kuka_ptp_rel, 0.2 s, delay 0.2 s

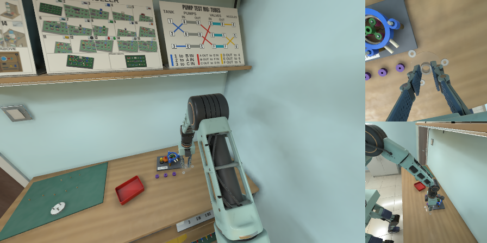R joints -11 44 -4 95 4 41 -1, 553 76 866, 0 0 -100, 11 -99 0, 25. Torso joints 376. Base. Camera 10 130 1535, 85 -5 -52, -6 -100 0

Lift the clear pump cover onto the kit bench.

PTP_REL {A1 0.25, A2 1.93, A3 0.18, A4 -0.01, A5 0.11, A6 -1.93, A7 -0.21}
GRIP(0.2)
